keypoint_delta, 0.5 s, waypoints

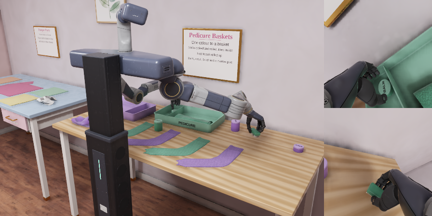R 514 679 1559, 0 100 0, 98 0 20, 27, tips 16 25 124, 20 67 125, 4 67 125, -12 67 122, -28 64 109. L 83 676 2031, 3 100 4, -55 5 -83, 58, tips 15 -11 124, 21 -83 125, 4 -84 125, -12 -83 122, -27 -86 110. Base. Camera 751, -1 32 95, 100 2 0

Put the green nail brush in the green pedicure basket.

R500470500514500503486501497t499519494i500488497m500495499r500498500l500500500 L500467501500500499500500499t500500500i500500500r500500500 B500500500
